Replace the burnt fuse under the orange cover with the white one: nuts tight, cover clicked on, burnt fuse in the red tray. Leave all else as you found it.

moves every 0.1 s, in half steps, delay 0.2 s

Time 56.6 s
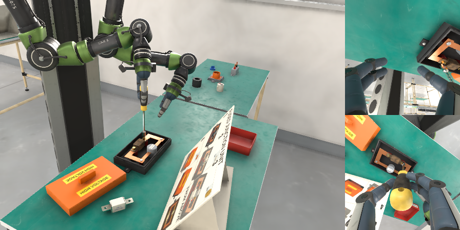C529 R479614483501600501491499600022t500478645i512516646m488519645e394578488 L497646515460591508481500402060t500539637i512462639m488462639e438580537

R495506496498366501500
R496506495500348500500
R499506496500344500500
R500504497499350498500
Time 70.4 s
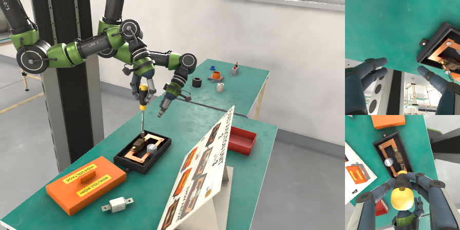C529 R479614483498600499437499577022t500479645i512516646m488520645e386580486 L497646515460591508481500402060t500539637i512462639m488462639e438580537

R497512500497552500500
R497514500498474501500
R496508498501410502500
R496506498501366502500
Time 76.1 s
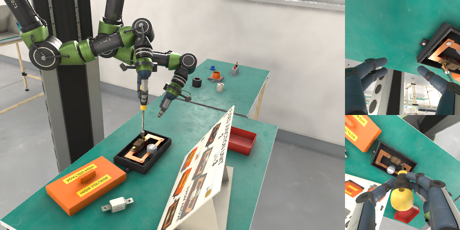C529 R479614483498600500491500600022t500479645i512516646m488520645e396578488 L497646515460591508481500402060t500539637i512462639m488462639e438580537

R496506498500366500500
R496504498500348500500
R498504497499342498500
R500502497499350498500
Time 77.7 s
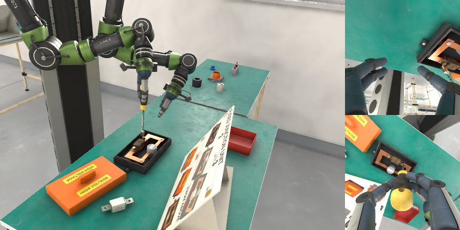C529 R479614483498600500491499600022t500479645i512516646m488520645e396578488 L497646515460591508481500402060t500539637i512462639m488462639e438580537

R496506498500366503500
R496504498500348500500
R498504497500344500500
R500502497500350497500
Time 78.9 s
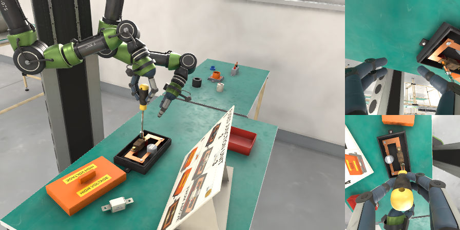C529 R479614482497600499421499562022t500479645i512516646m488520645e384581485 L497646515460591508481500402060t500539637i512462639m488462639e438580537

R500504503497608500500
R498512501498552501500
R497512500498474501500
R496508498498408501500
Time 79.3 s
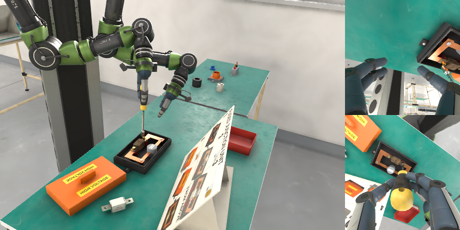C529 R479614483498600500491500600022t500479645i512516646m488520645e395578488 L497646515460591508481500402060t500539637i512462639m488462639e438580537

R496506498498366501500
R496504498500348500500
R498504497500344500500
R500504497500350497500
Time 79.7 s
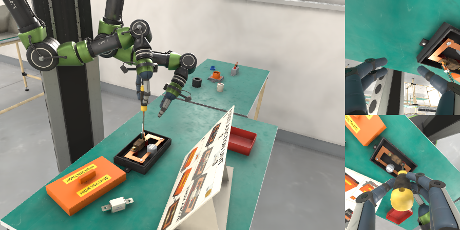C529 R479615483497600499460500592022t500479645i512516646m488520645e391579487 L497646515460591508481500402060t500539637i512462639m488462639e438580537

R502504496499392496500
R502504499499440496500
hold
hold
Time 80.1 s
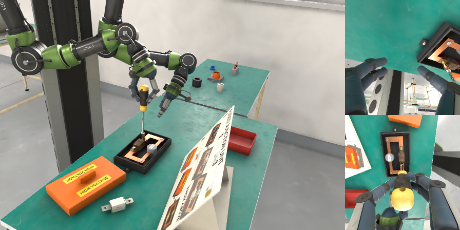C529 R480615482498600497406499534022t500479645i512516646m488520645e381582484 L497646515460591508481500402060t500539637i512462639m488462639e438580537

hold
hold
R496496498
R494488499502506499500
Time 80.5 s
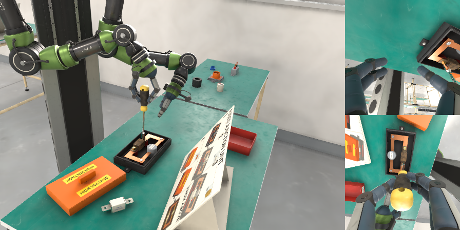C529 R480615482500600497403501525022t500479645i512516646m488520645e380582484 L497646515460591508481500402060t500539637i512462639m488462639e438580537

R496486501502548499500
R494488502502596499500
R495494504500632500500
R496496505497648500500
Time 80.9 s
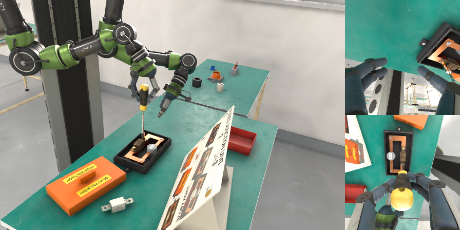C529 R479614482499600498407500538022t500479645i512516646m488520645e380582484 L497646515460591508481500402060t500539637i512462639m488462639e438580537

R499496506497654500500
R501498504497648500500
R500506503497608500500
R497512500498552501500
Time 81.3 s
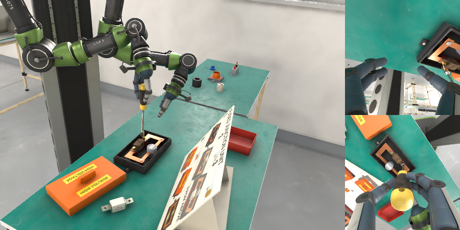C529 R479613483498600500465500594022t500479645i512516646m488520645e389580487 L497646515460591508481500402060t500539637i512462639m488462639e438580537

R496512498498474501500
R496508498500410500500
R496506498500368500500
R496506498500350500500
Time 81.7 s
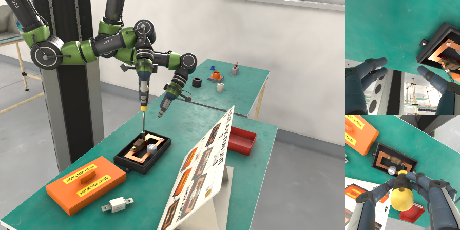C529 R480615483498600499487500599022t500479645i512516646m488520645e396578488 L497646515460591508481500402060t500539637i512462639m488462639e438580537

R498506497500344500500
R500504497499350498500
R502494496499390496500
R502488499499446496500
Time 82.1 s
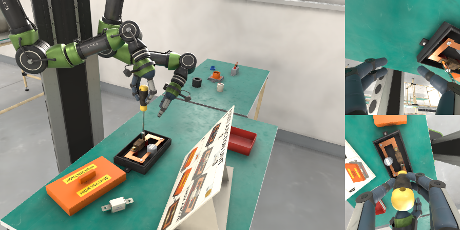C529 R479615482498600499419499558022t500479645i512516646m488520645e385581485 L497646515460591508481500402060t500539637i512462639m488462639e438580537

R498486501500524497500
R497488502500590500500
R495494504500632500500
R496496505499650498500
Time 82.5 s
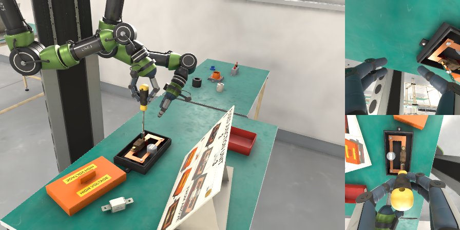C529 R480614482499600498407500538022t500479645i512516646m488520645e380582484 L497646515460591508481500402060t500539637i512462639m488462639e438580537

R498496504497654500500
R498498504497648500500
R498504501497608500500
R498512501497552500500
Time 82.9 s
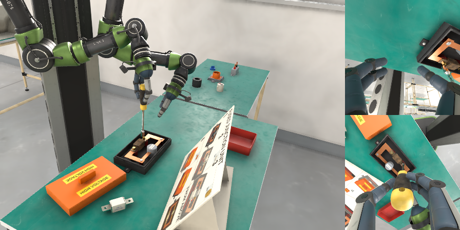C529 R479613483498600500465499594022t500479645i512516646m488520645e389580487 L497646515460591508481500402060t500539637i512462639m488462639e438580537

R497512500498474501500
R496508498500410503500
R496506498501368502500
R496504498500350500500
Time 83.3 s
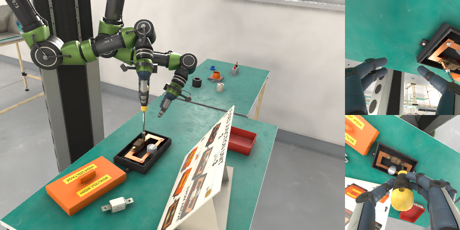C529 R480615483498600499487500599022t500479645i512516646m488520645e395578488 L497646515460591508481500402060t500539637i512462639m488462639e438580537

R498504497499344498500
R500504497500350497500
R502496496499390496500
R500488497500446497500
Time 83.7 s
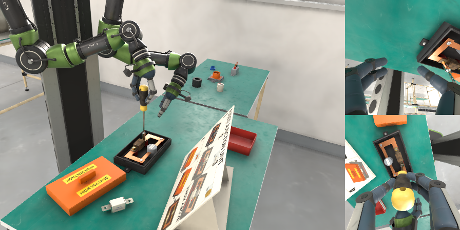C529 R479615482498600498419499558022t500479645i512516646m488520645e385581486 L497646515460591508481500402060t500539637i512462639m488462639e438580537

R497486500500524497500
R497488502500590500500
R496492505500632500500
R496496505499650498500
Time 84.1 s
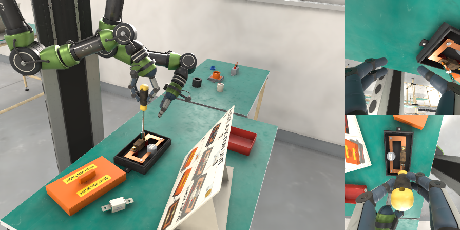C529 R479614482499600498407500538022t500479645i512516646m488520645e380582484 L497646515460591508481500402060t500539637i512462639m488462639e438580537

R498496504497654500500
R498498504497648500500
R500504503497608500500
R498512501497552500500
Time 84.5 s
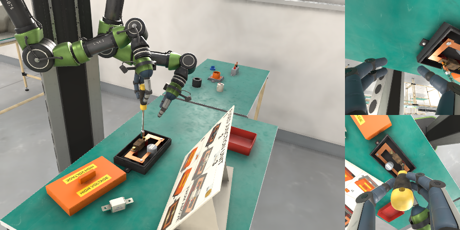C529 R479613483498600500465499594022t500479645i512516646m488520645e389580487 L497646515460591508481500402060t500539637i512462639m488462639e438580537

R497512500498474501500
R496508498498410501500
R496506498498366501500
R495504496500348500500
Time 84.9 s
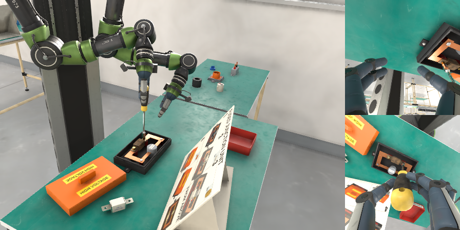C529 R480615483499600500488500599022t500479645i512516646m488520645e396578488 L497646515460591508481500402060t500539637i512462639m488462639e438580537

R498504497500344500500
R500502497500350497500
R502496496499392496500
R502488499499448496500
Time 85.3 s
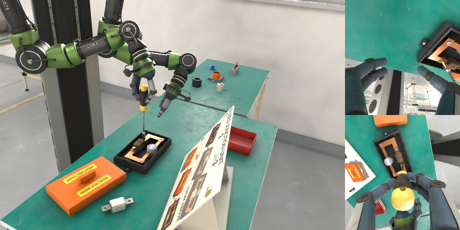C529 R479615482498600498418499558022t500479645i512516646m488520645e384581485 L497646515460591508481500402060t500539637i512462639m488462639e438580537

R498486501499526498500
R495488504500588500500
R495492504500630500500
R496496505499648498500
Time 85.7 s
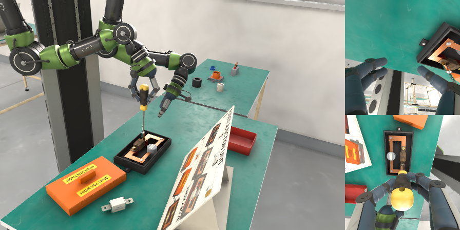C529 R480614482499600498408500538022t500479645i512516646m488520645e380582484 L497646515460591508481500402060t500539637i512462639m488462639e438580537

R498496504499656498500
R500498503497650500500
R498506501497608500500
R498512501497552500500
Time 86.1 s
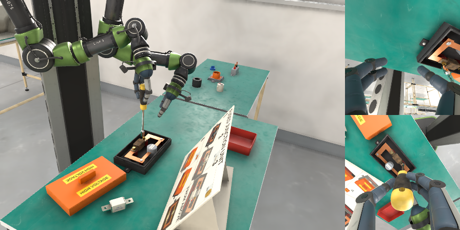C529 R479613483498600500465499594022t500479645i512516646m488520645e389580487 L497646515460591508481500402060t500539637i512462639m488462639e438580537

R497512500498474501500
R496508498500408503500
R496506498500366503500
R495504496500348500500
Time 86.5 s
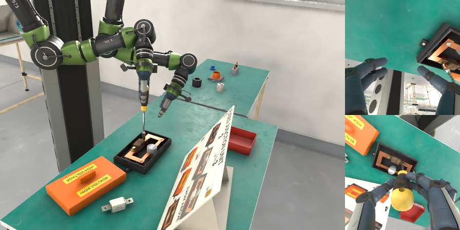C529 R480615483499600499488500599022t500479645i512516646m488520645e395578488 L497646515460591508481500402060t500539637i512462639m488462639e438580537

R498504497499344498500
R500502497500350497500
R500496497500392497500
R502488499500448497500
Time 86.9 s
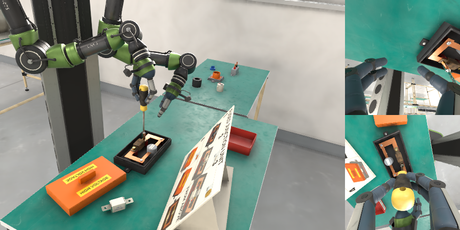C529 R479615482498600498418499558022t500479645i512516646m488520645e384581486 L497646515460591508481500402060t500539637i512462639m488462639e438580537

R498486501500526497500
R497488502499588498500
R495494504500630500500
R496496505499648498500
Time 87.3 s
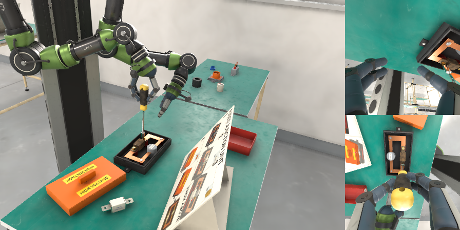C529 R479614482499600498408500538022t500479645i512516646m488520645e380582484 L497646515460591508481500402060t500539637i512462639m488462639e438580537

R498496504499656498500
R500496503497650500500
R498504501497608500500
R498512501497552500500
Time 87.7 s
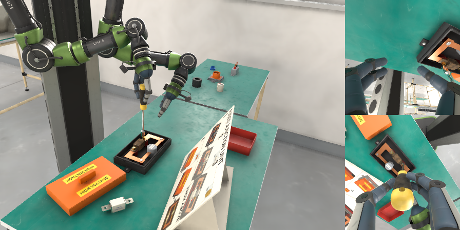C529 R479613483499600500465499594022t500479645i512516646m488520645e389580487 L497646515460591508481500402060t500539637i512462639m488462639e438580537

R497514500498474501500
R496508498500408503500
R496506498500366503500
R496504498500348500500
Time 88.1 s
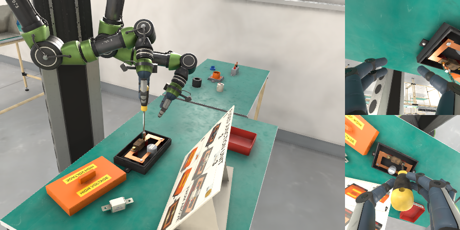C529 R480615483499600499488500599022t500479645i512516646m488520645e395578488 L497646515460591508481500402060t500539637i512462639m488462639e438580537

R498504497499344498500
R500504497500350497500
R502504496499392496500
hold
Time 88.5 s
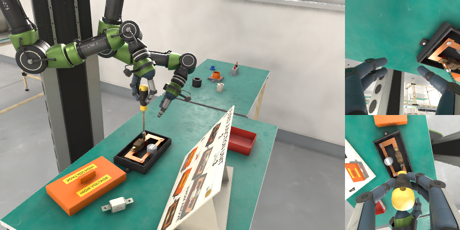C529 R479615482498600498418499558022t500479645i512516646m488520645e385581486 L497646515460591508481500402060t500539637i512462639m488462639e438580537

R500504500500476497500
hold
hold
R496504501
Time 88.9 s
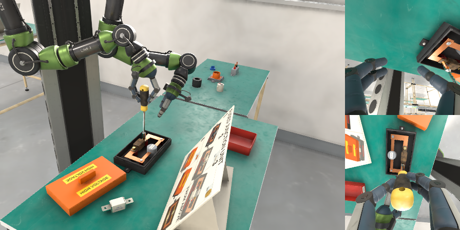C529 R480615482501600498403501525022t500479645i512516646m488520645e380582484 L497646515460591508481500402060t500539637i512462639m488462639e438580537

hold
R496500501
R496496501500500503500
R496488501
R497480500498502501500
R499472498499510498500
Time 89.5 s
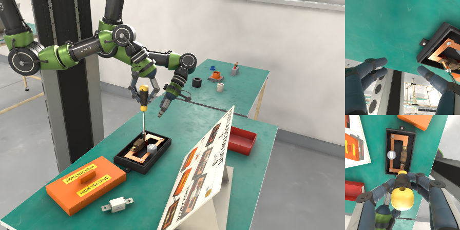C529 R480615482500600498403500525022t500479645i512516646m488520645e379582484 L497646515460591508481500402060t500539637i512462639m488462639e438580537

R493470490499528498500
R485470479500556500500
R478476466500582500500
R472484458500602500500
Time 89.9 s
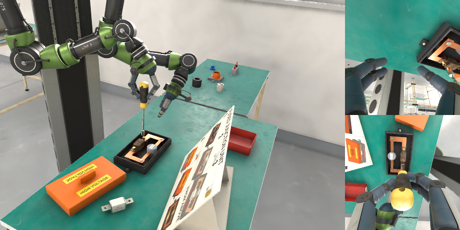C529 R479611481500600498406501533022t500479645i512516646m488520645e381582484 L497646515460591508481500402060t500539637i512462639m488462639e438580537

R472492454500614500500
R472496454500618500500
R474500457497614500500
R475506459498604501500
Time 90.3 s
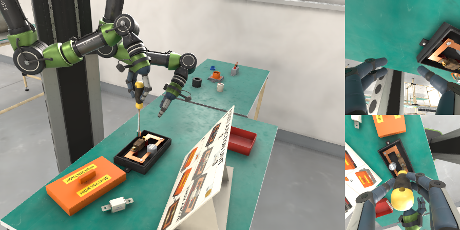C529 R475608474499600499439500579022t500479645i512516646m488520645e383581484 L497646515460591508481500402060t500539637i512462639m488462639e438580537

R479514464498590501500
R482520471498574501500
R486522481498554501500
R490520490498534501500
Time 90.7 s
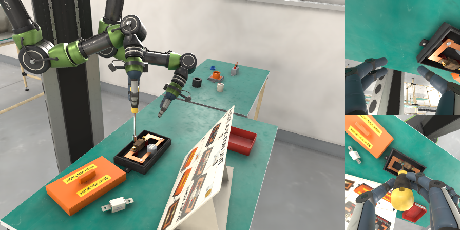C529 R472610468498600500492500600022t500479645i512516646m488520645e388580484 L497646515460591508481500402060t500539637i512462639m488462639e438580537

R493514497500518500500
R496510501
R497504502500504500500
hold
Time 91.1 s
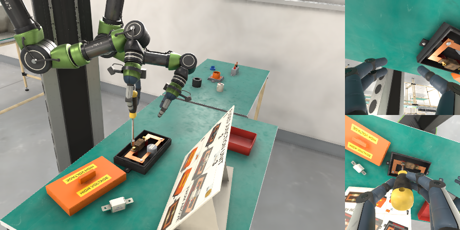C529 R471613466498600500512500599022t500479645i512516646m488520645e390579483 L497646515460591508481500402060t500539637i512462639m488462639e438580537

hold
hold
R497500502499500498500
R497504502498500497500
R497512502
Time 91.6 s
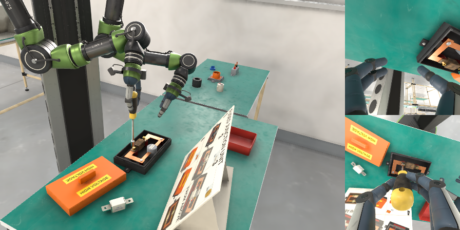C529 R471614466498600500513500599022t500479645i512516646m488520645e390579483 L497646515460591508481500402060t500539637i512462639m488462639e438580537

R497518502499490498500
R497516500500450500500
R499508498502402499500
R498506497502366499500
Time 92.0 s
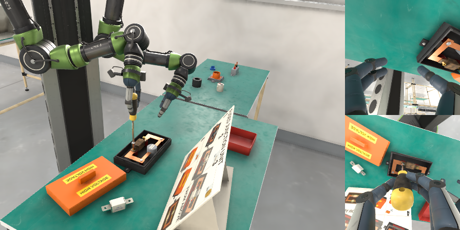C529 R471616466499600499510501599022t500479645i512516646m488520645e389580483 L497646515460591508481500402060t500539637i512462639m488462639e438580537

R495506496499350498500
R496506495499344498500
R499504496499352498500
R500496497499392496500
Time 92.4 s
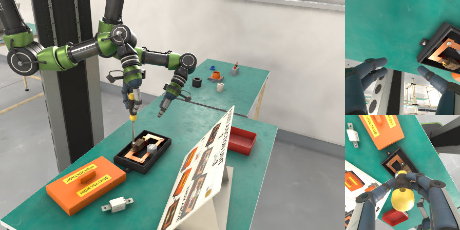C529 R471616466499600499442500581022t500479645i512516646m488520645e379582483 L497646515460591508481500402060t500539637i512462639m488462639e438580537

R502488499499448496500
R498488501500526497500
R497490502502590499500
R496494505502632499500
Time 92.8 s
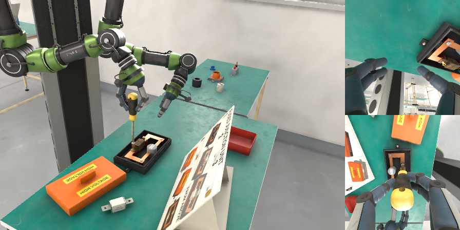C529 R471615465501600499408501539022t500479645i512516646m488520645e372583482 L497646515460591508481500402060t500539637i512462639m488462639e438580537

R496496505500650500500
R498494504497656500500
R500496503497648500500
R501504502497608500500
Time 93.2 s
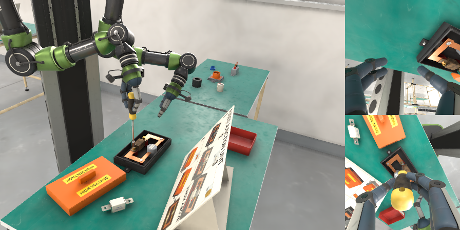C529 R470615466500600500456500590022t500479645i512516646m488520645e378582483 L497646515460591508481500402060t500539637i512462639m488462639e438580537

R500512500498552501500
R497514500498474501500
R494508499500410503500
R494506499500366503500
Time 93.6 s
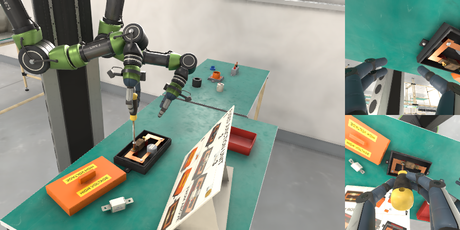C529 R471616466500600499509501600022t500479645i512516646m488520645e388580483 L497646515460591508481500402060t500539637i512462639m488462639e438580537

R496506498500348500500
R498506497499344498500
R499504496500352497500
R500496497499392496500
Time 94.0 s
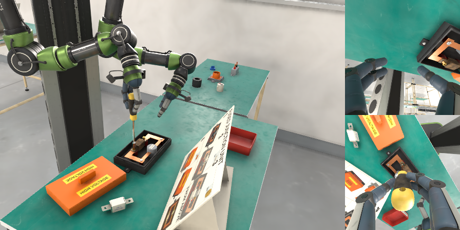C529 R471616466499600500442500581022t500479645i512516646m488520645e379582483 L497646515460591508481500402060t500539637i512462639m488462639e438580537

R500488497500448497500
R497488500499524498500
R497490502500588500500
R496494505500630500500
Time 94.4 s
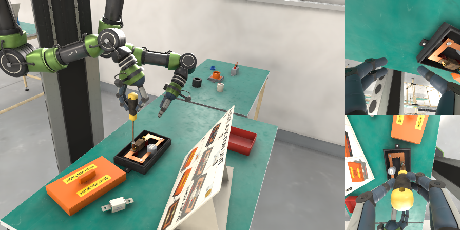C529 R471615465500600499408501540022t500479645i512516646m488520645e372583482 L497646515460591508481500402060t500539637i512462639m488462639e438580537

R496496505499650498500
R500494503497656500500
R500496503497648500500
R501504502497608500500
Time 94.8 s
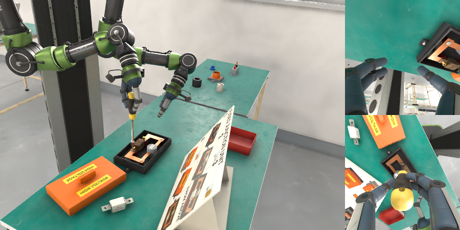C529 R470615466500600500456500590022t500479645i512516646m488520645e378582483 L497646515460591508481500402060t500539637i512462639m488462639e438580537

R498512501498552501500
R497514500498474501500
R497508500498408501500
R496502498500368500500
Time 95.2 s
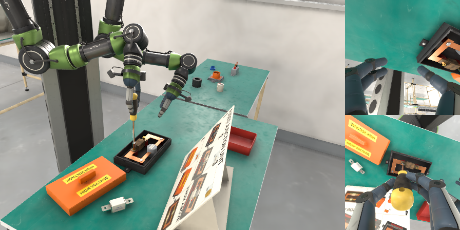C529 R471616466500600499509501600022t500479645i512516646m488520645e388580483 L497646515460591508481500402060t500539637i512462639m488462639e438580537

R496498498500350500500
R498498497499344498500
R502496496500352497500
R503488498499394496500
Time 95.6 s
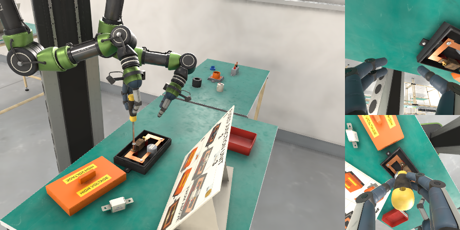C529 R471617466499600500442500581022t500479645i512516646m488520645e379582483 L497646515460591508481500402060t500539637i512462639m488462639e438580537

R502480499499448496500
R498480501500526497500
R495486504502590499500
R496494505502632499500
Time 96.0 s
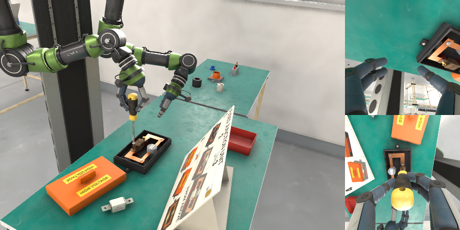C529 R471615465500600499408501539022t500479645i512516646m488520645e372583482 L497646515460591508481500402060t500539637i512462639m488462639e438580537

R498496504499650498500
R500496503497656500500
R500498503497648500500
R500506503497608500500
